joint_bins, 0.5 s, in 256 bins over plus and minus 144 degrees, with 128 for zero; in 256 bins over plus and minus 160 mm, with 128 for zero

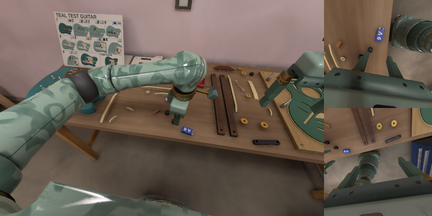R joints 115 61 -88 120 -117 125 -163, 393 -266 1120, 0 0 -100, 0 -100 0, 110. L joints 79 11 -77 99 119 -128 29, 421 -4 963, 0 1 -100, -98 19 0, 50. Torso joints 332. Base. Head 10 52. Camera 143 11 1361, 61 11 -79, 17 -98 0

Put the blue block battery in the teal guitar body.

128 128 128 128 128 128 128 255 128 128 128 128 128 128 128 116 128 125 97 128 128 128
